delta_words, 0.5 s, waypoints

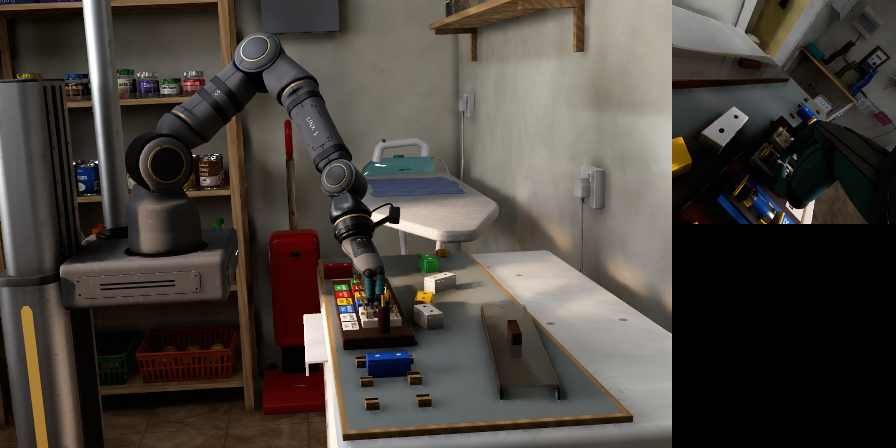R 48 359 1183, 9 100 1, 13 0 -99, 0, tips 15 29 89, 16 44 91, 5 38 53. Base. Camera 399, -1 18 98, 100 4 0

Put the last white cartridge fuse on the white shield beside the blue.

R right 15 up 21 away 2 ccw 2 tipleft 1 open 8t499493501i499510500m500499504 B500500500
